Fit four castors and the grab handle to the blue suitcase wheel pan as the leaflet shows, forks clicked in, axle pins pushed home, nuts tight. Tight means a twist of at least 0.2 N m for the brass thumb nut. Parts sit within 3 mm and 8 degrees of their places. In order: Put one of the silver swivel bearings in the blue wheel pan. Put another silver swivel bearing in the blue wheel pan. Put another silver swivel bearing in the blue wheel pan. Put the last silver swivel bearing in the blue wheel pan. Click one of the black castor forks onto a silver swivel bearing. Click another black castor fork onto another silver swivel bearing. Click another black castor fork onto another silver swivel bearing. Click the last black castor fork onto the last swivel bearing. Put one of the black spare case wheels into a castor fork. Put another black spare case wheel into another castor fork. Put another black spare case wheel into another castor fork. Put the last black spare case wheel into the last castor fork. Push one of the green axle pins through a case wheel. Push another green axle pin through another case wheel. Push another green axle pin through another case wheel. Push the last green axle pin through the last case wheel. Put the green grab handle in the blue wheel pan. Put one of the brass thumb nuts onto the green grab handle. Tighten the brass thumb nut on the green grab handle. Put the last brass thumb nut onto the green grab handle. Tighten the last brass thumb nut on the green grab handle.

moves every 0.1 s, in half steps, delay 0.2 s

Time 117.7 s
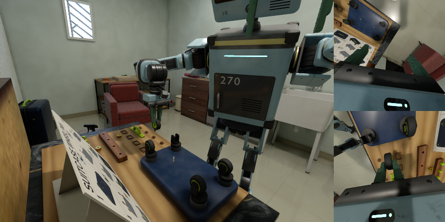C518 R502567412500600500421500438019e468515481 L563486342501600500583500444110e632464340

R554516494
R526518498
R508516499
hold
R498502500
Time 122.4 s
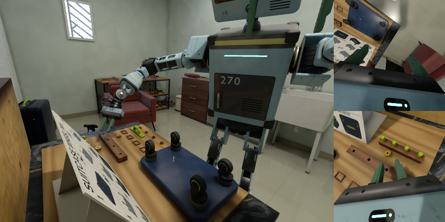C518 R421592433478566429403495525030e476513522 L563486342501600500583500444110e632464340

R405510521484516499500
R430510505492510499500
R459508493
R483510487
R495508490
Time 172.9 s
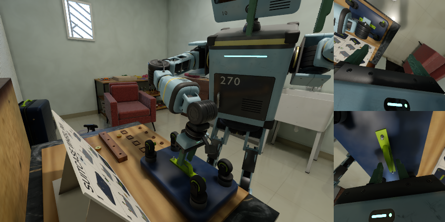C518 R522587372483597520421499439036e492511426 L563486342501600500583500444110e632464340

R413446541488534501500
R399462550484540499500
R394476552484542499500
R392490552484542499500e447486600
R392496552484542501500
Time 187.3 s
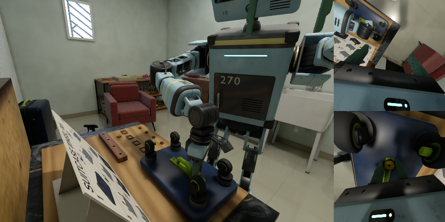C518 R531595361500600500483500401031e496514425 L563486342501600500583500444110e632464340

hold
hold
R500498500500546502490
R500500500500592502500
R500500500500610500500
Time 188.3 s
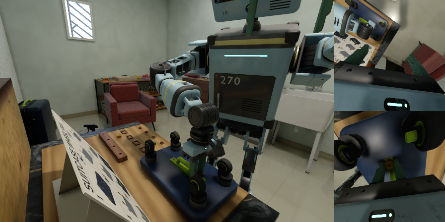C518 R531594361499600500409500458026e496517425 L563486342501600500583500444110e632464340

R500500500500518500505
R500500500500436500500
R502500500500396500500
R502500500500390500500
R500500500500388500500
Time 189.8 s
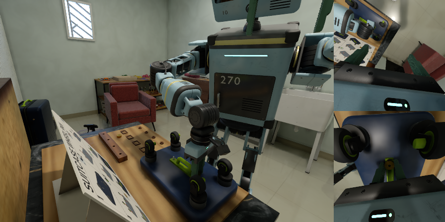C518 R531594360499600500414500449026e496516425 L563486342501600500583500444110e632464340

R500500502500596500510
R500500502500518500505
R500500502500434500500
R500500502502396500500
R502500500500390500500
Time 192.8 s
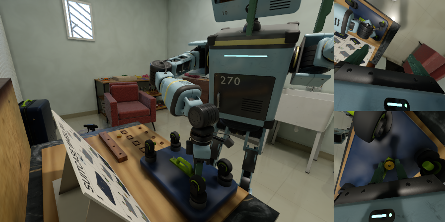C518 R531595361499600500494500400031e496514424 L563486342501600500583500444110e632464340

hold
R500500500500546500490
R500500500500594500500
R500500500500610500500
R500500500500610500500
R500500500500612500494e500502500
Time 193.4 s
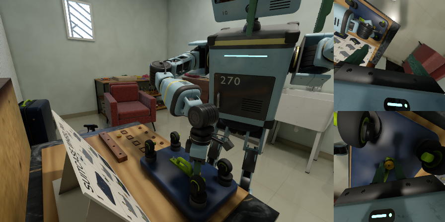C518 R531595361499600500451500413025e496516425 L563486342501600500583500444110e632464340

R500500500500612500500
R500500500500612500500
R500500500500596500510
R500500500500518500507
R502500500500436500500
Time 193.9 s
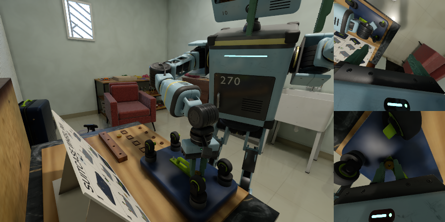C518 R531595361499600500400499497027e495517425 L563486342501600500583500444110e632464340

R502500500500396500500
R500500500500388500500
R500500500500388500500
R500500500500388500500
R500500500500388500500
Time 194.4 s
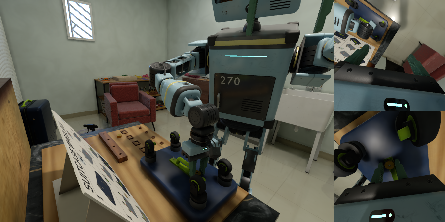C518 R531595361499600500423499436031e496516425 L563486342501600500583500444110e632464340

R500500500500406500490
R500500500500482500500
R500500500500564500500
R500500500500604500500e502502500
R500500500500612500500
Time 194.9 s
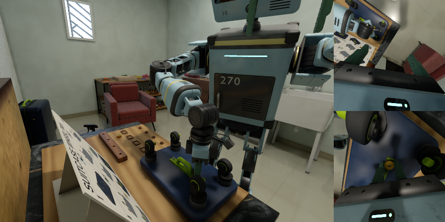C518 R531595361499600500470500405026e496515425 L563486342501600500583500444110e632464340

R500500500500612500494
R500500500500612500500
R500500500500612500500
R500500500500596500510
R500500500500518500506
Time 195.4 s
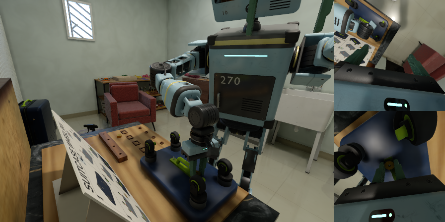C518 R531595360499600500401499488025e496517425 L563486342501600500583500444110e632464340

R500500500500436500500
R500500500500396500500
R502500500500390500500
R500500500500390500500
R500500500500388500500
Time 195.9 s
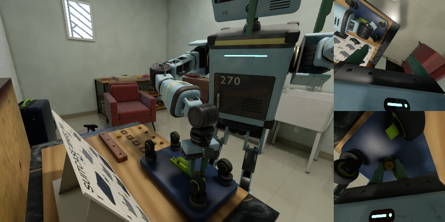C518 R531595360499600500417499445031e496516425 L563486342501600500583500444110e632464340

R500500500500388498500
R500500500500404498490e500488494
R500500500500482500500
R500500500500566502500
R500498500500604500500
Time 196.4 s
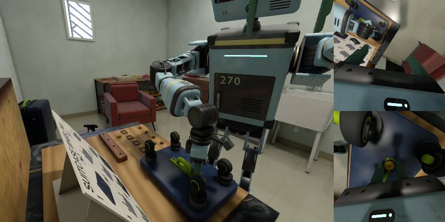C518 R531595361500600500483500401026e496514424 L563486342501600500583500444110e632464340

R500498500500610500500
R500498500500612500493
R500498500500612500504
R500498500500612500500
R500498500500596500510
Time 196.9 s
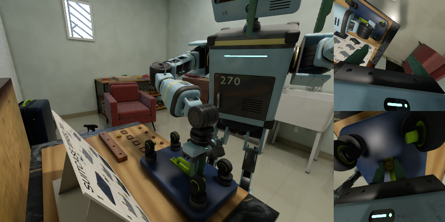C518 R531595361499600500405499468026e496517425 L563486342501600500583500444110e632464340

R500498500500518500505
R502502502500434500500
R502502500500396500500
R500500500500388500500
R500500500500388500500
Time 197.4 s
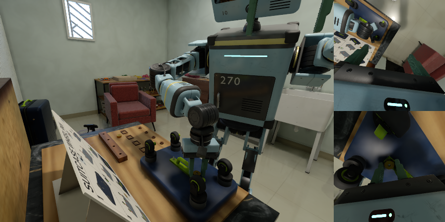C518 R531595361499600500407499463031e496517425 L563486342501600500583500444110e632464340

R500500500500390500500
R500500500500390500500e502486494
R500500500500396500500
R500500500500434500500
hold
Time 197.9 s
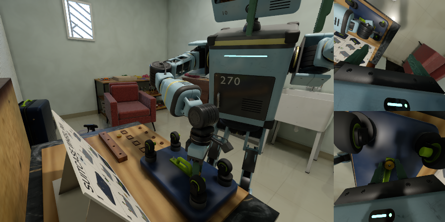C518 R531595361499600500474500403031e496514424 L563486342501600500583500444110e632464340

hold
hold
R500500500502546500490
R500500500502592500500
R500500500500610500500
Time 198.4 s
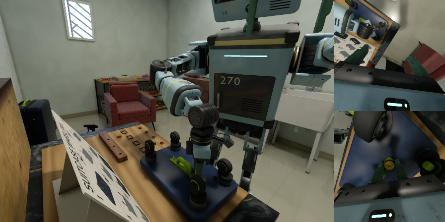C518 R531595361499600501480500402026e496514424 L563486342501600500583500444110e632464340

R500500500500612500500
R500500500500612500500
R500500500500612502495
R500500500500612502500
R500500500500596500510
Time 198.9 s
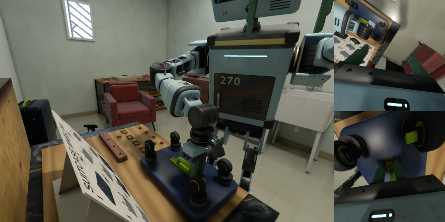C518 R531595360500600501405500468024e496517425 L563486342501600500583500444110e632464340

R500500500500518500507
R500500500500434500500
R500500500500396500500e500484494
R500500500500390500500
R500500500500390500500
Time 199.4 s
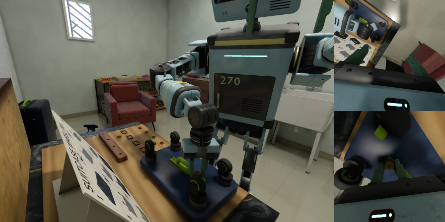C518 R531595360500600501407500463031e496516425 L563486342501600500583500444110e632464340

R500500500500388500500
R500500500500388500500
R500500500500404498490
R500500500500482498500
R500500500500564500500
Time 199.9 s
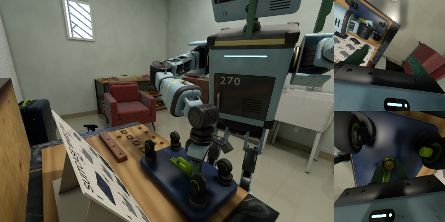C518 R531595361499600501481501402026e496514424 L563486342501600500583500444110e632464340

R500500500500604502500
R500500500500612500494
R500500500500612500500
R500500500500612500500e500502502
R500500500500610500500
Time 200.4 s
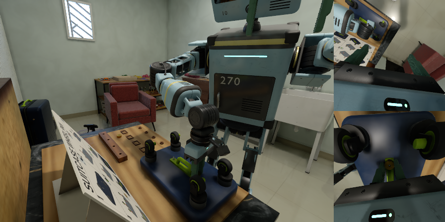C518 R531595360500600500420500440025e496517425 L563486342501600500583500444110e632464340

R500500500500596500510
R500500502500520500507
R500500502500436500500
R500500500500396500500
R500500498500388500500
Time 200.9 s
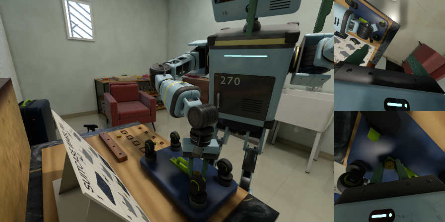C518 R531595361500600500401500484031e495517425 L563486342501600500583500444110e632464340

R500500498500388500500
R500500500500388500500
R500500502500388500500
R500500500500404500490
R500500500500482500500
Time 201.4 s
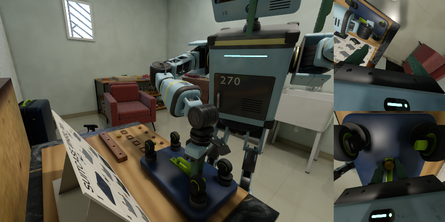C518 R531595360499600500456500410031e496515424 L563486342501600500583500444110e632464340

R500498500500566500500
R500498500500604500500e500500500
R500498500500610500500
R500498500500610500494
R500498500500612500500
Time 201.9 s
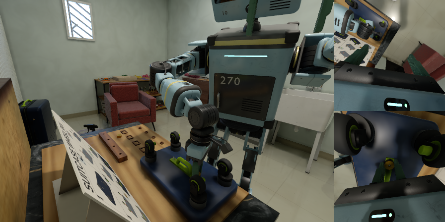C518 R531595361499600500434500425026e496515425 L563486342501600500583500444110e632464340

R500498500500612500500
R500498500500596500510
R500500500500518500506
R500500500500434500500
R502502500500396500500
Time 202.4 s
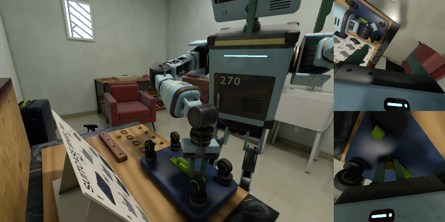C518 R531595360500600500400500506035e496517425 L563486342501600500583500444110e632464340

R500500500500390500500
R500500500500388500500
R500500500500388500500
R500500500500388500500
R500500500500396500500
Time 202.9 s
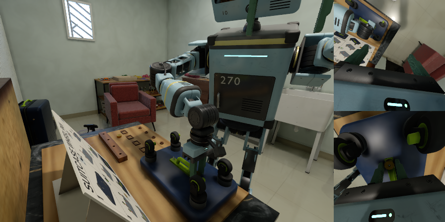C518 R531595360499600500438500421031e496515425 L563486342501600500583500444110e632464340

R500500500500436500500
R500500500500478500500
hold
hold
R500500500500546500490e500496498
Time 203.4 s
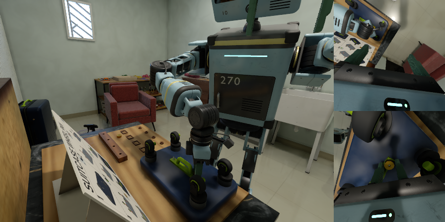C518 R531595360499600500493500400031e496515424 L563486342501600500583500444110e632464340

R500500500500592500500
R500500500500610500500
R500500500500612500500
R500500500500612500493
R500500500500612500504
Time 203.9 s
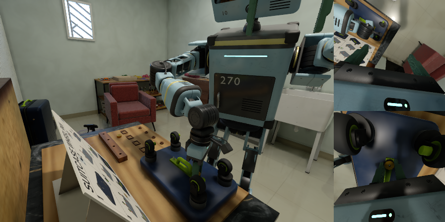C518 R531595360499600500434500424026e496516425 L563486342501600500583500444110e632464340

R500500500500612500500
R500498500500596500510
R500498500500520500505
R500500500500436500500
R502502500500396500500
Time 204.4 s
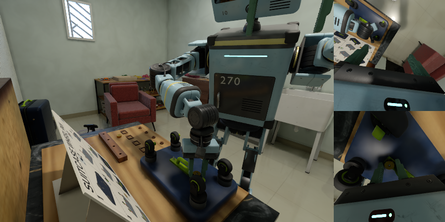C518 R531595360500600500400500506035e496517425 L563486342501600500583500444110e632464340

R502500500500388500500
R500500500500388500500e500484496
R498500500500388500500
R500500500500388500500
R500500500500404500490
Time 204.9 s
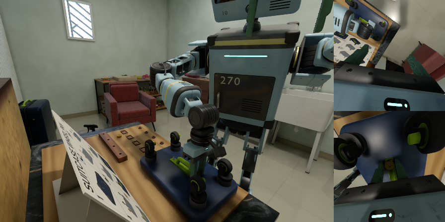C518 R531595360499600500446500416031e496515424 L563486342501600500583500444110e632464340

R500500500500480500500
R500500500500564500500
R500500500500604500500
R500500500500612500500
R500500500500612500495
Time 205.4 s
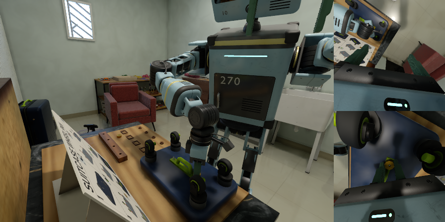C518 R531595360499600500452500413024e496515424 L563486342501600500583500444110e632464340

R500500500500612500500
R500500500500612500500e500502502
R500500500500596500510
R500500502500518500507
R500500502500436500500
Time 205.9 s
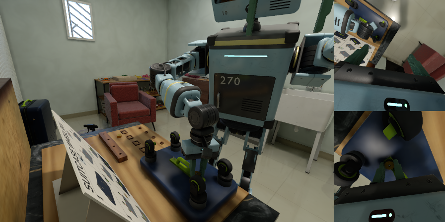C518 R531595360499600500400499505031e496517425 L563486342500600500583500444110e632464340

R500500500500396500500
R500500500500388500500
R500500500500388500500
R500500500500388500500
R500500500500390498500
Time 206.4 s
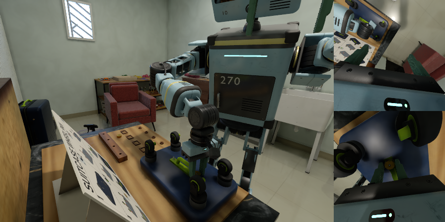C518 R531595361499600500430500428031e496515425 L563486342501600500583500444110e632464340

R502500500500404498490
R500500500500482500500
R500500500500564500500
R500500500500604500500
R500500500502612500500e502502500
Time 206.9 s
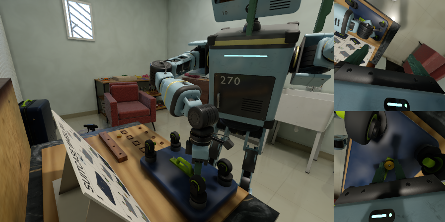C518 R531595361500600500470500405026e496515425 L563486342501600500583500444110e632464340

R500500500502612500494
R500500500500612502500
R500500500500612502500
R500500500500596500510
R500500500500520500506
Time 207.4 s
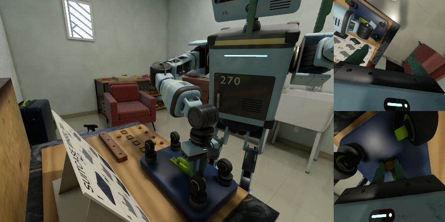C518 R531595360499600500403499478025e496517425 L563486342501600500583500444110e632464340

R500500500500434500500
R500500500500396500500
R500500500500388500500
R500500500500388500500
R500498500500388500500
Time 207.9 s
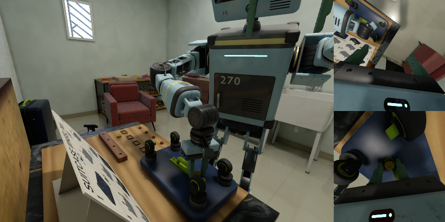C518 R531595361499600501417500445035e496516425 L563486342501600500583500444110e632464340

R500500500500388498500
R500500500500396498500
R500500500500436500500
R500500500500478500500
R500500500500496500500
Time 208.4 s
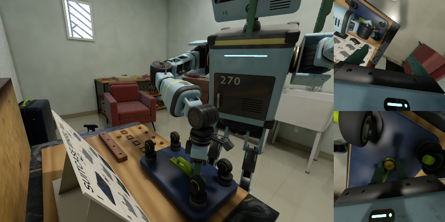C518 R531595361500600500492500400031e496515424 L563486342501600500583500444110e632464340

hold
R500500500500508500486
R500500500500548500500e500496498
R500502500500588500500
R500502500500606500500
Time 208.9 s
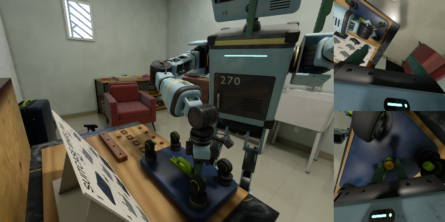C518 R531595361500600500487500401026e496514424 L563486342501600500583500444110e632464340

R500502500500612500500
R500502500500612502500
R500502500500612502500
R500502500500612500500
R500502500500596500510
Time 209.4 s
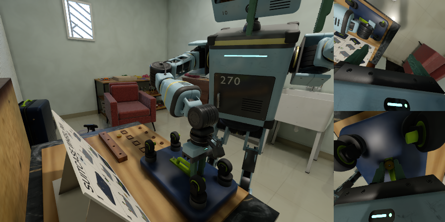C518 R531595360499600500409500458026e496516425 L563486342501600500583500444110e632464340

R500502500500518500505
R500500500500436500500
R500498500500396500500
R500498500500388500500
R500498500500388500500
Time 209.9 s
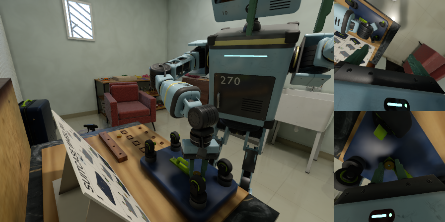C518 R531595360499600500404500473031e496517425 L563486342501600500583500444110e632464340

R500498500500388500500e500486494
R500500500500390498500
R502502500500404498486
R500500500500480500500
R500502500500564500500
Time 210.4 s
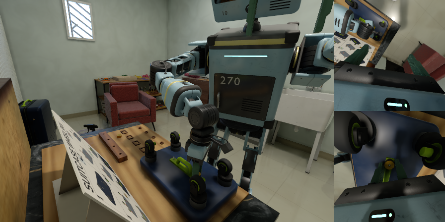C518 R531595361500600500473500404031e496514424 L563486342501600500583500444110e632464340

R500502500500604500500
R500502500500612500500
R500502500500612500500
R500502500500612500500
R500502500502612500500e502504500
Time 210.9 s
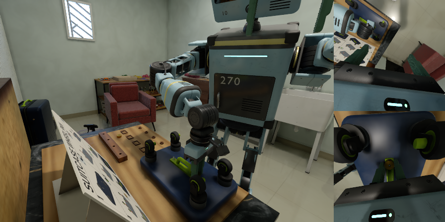C518 R531595360500600500414500449026e496516425 L563486342501600500583500444110e632464340

R500502500502596500510
R500502500500518500505
R500500500500434500500
R500498500500396500500
R500498500500390500500
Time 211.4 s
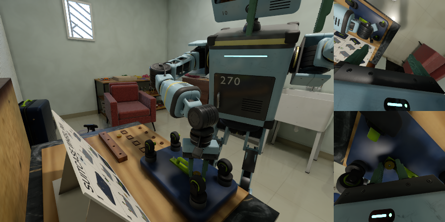C518 R531595360500600500402500483031e496517425 L563486342501600500583500444110e632464340

R500498500500388500500
R500498500500388500500
R502500500500390498500
R502500500500404498486
R500502500500482500500
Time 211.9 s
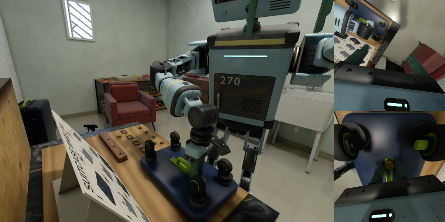C518 R531595361500600500465500406031e496515424 L563486342501600500583500444110e632464340

R498502500500564502500
R498502500500604500500e502502500
R498504500500612500500
R498504500500612500500
R500504502500612500490
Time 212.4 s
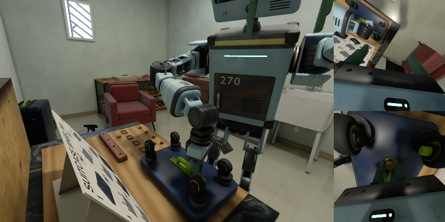C518 R531595360500600500434500425024e496515425 L563486342500600500583500444110e632464341

R500504502502612500500
R500502502502596500510
R500502502500518500507
R500500502500434500500
R500498500500396500500
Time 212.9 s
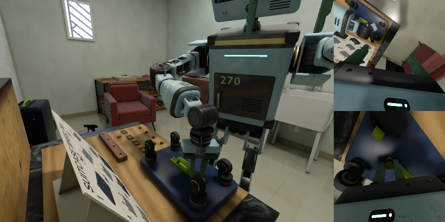C518 R531595360500600500400500506032e496517425 L563486342501600500583500444110e632464340

R500498500500388500500
R500500498500388500500
R500498498500388500500
R502500500500390500500
R502500500500396500500
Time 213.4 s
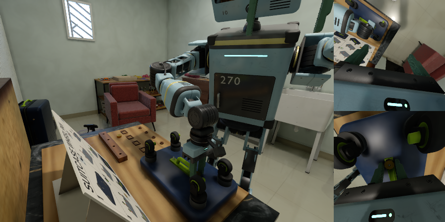C518 R531595360499600500446500416031e496515425 L563486342501600500583500444110e632464340

R500500500500436500500
R498500500500476500500
hold
R500500500
R500500500500508500486e500494496
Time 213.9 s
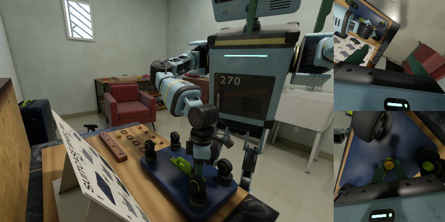C518 R531595360499600500494500400031e496514424 L563486342501600500583500444110e632464340

R500500500500546500500
R500502500500588500500
R500502500500608500500
R500502500500612500500
R500502500500612500500
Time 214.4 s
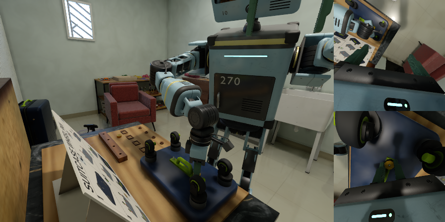C518 R531595361499600500451500413024e496515424 L563486342501600500583500444110e632464340

R500502500500612500490
R500502500500614500500
R500500500500462500500
hold
hold
